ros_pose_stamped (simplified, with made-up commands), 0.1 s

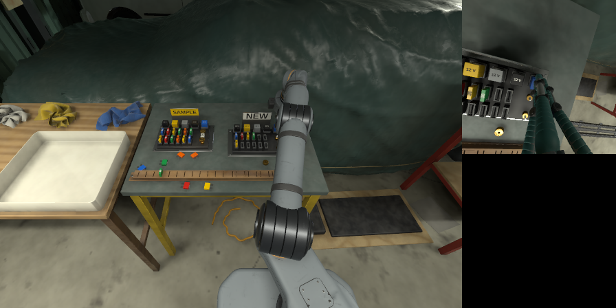R 818 -53 78, 37 0 -93, 80 -50 32, 2. Base. Head 0 49. Camera 15 169 758, 66 0 -75, 0 -100 0
pose: {position: {x: 0.8178, y: -0.0526, z: 0.0781}, orientation: {x: 0.850, y: 0.492, z: 0.165, w: 0.096}}
gripper: {position: 0.0018}
base: {forward: 0.0000, left: 0.0000, turn_left: 0.000}
head: {pan: 0.001, tilt: 0.851}

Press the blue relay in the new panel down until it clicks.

pose: {position: {x: 0.8193, y: -0.0526, z: 0.0785}, orientation: {x: 0.850, y: 0.492, z: 0.164, w: 0.096}}
gripper: {position: 0.0007}
base: {forward: 0.0000, left: 0.0002, turn_left: 0.000}
